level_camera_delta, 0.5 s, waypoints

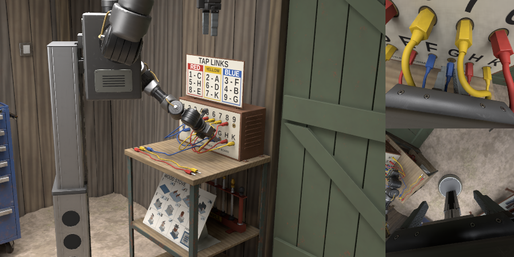R 59 65 1543, 0 100 0, 21 0 -98, 110. L 118 618 2122, 58 64 50, 65 1 -76, 17. Base. Camera 1510, 0 26 97, 100 -2 0

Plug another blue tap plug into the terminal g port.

R501500501500500500500 L520500518501500498483 B500500500
